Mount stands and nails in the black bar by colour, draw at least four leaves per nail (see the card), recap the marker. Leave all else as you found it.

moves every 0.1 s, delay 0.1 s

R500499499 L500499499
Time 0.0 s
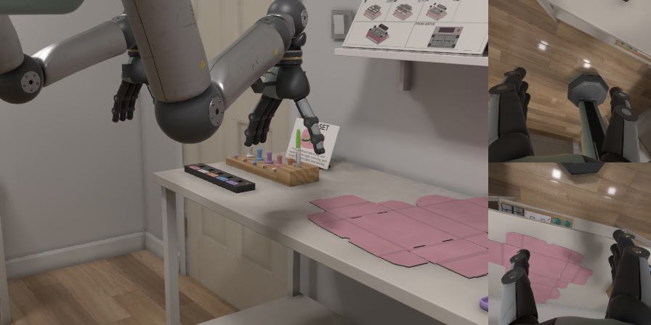C513 R519562550500600499422500562126t500425645i523574647m500574647r477574647e479534476 L438562627500600500578500438126t500576645i523426647m500426647r477426647e388530557

hold
R501497502501499498500
R502494506502497495500
R503490511503495492500
R503487515503492490500
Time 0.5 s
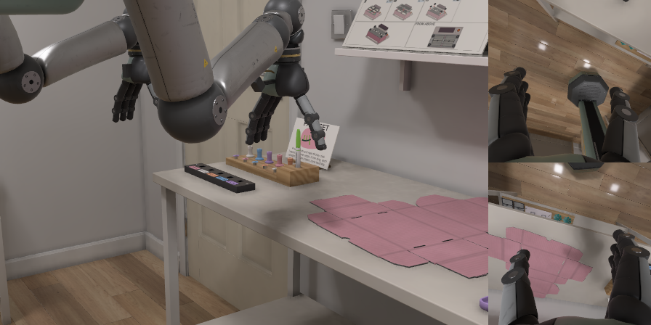C513 R520560553505600501420503560126t500425645i523574647m500574647r477574647e480534476 L438562627500600500578500438126t500576645i523426647m500426647r477426647e389530557

R502483520504490487500e512496504
R501480524506488485500e514495504
R498478528507486483500e517494503
R493477530508483482500e519492503
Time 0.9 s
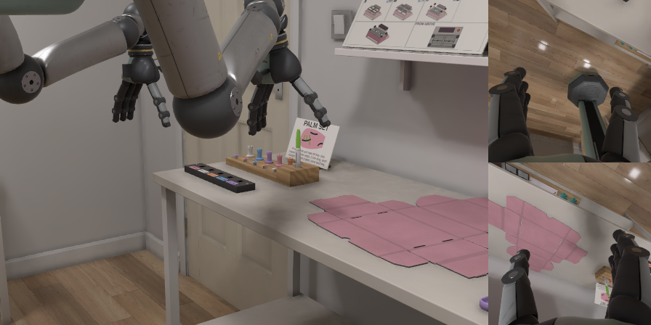C513 R521553563524597510413517547126t500425645i523574647m500574647r477574647e485532477 L438562627500600500578500438126t500576645i523426647m500426647r477426647e389530557

R487477532508480481500e521491502
R480479531508478481500e524490502
R472483528507476482500e525490501
R465489524507473483500e526488500
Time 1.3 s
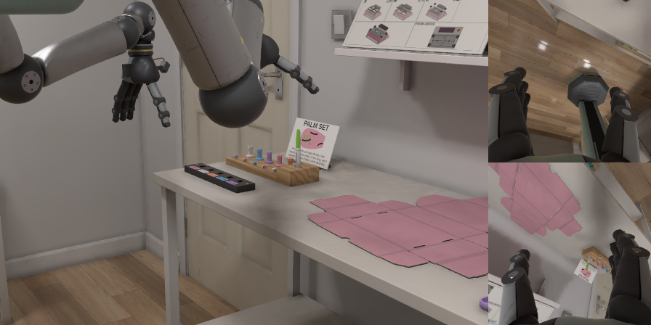C513 R515544577544584530411539523126t500425645i523574647m500574647r477574647e495528478 L438562627500600500578500438126t500576645i523426647m500426647r477426647e389530557

R460497518506472486500e527485499
R458505511504473490500e529483499
R458513504504474494500e533479500
R464519497503478500500e536473502
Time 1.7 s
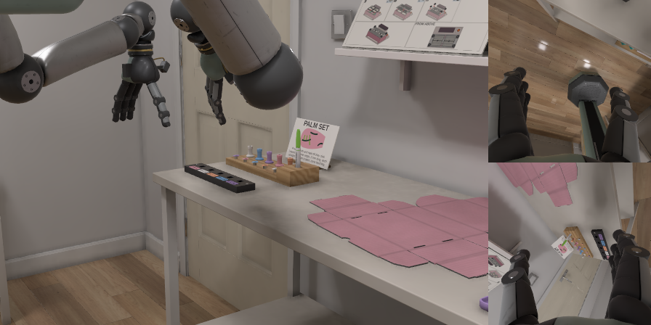C513 R498543586543572555417556491126t500425645i523574647m500574647r477574647e507522477 L438561627500600500578500438126t500576645i523426647m500426647r477426647e389530557

R474521490501485507500e536469503
R486521485499492513500e535465502
R497520481497498516500e532464501
R506518478494503517500e530462500
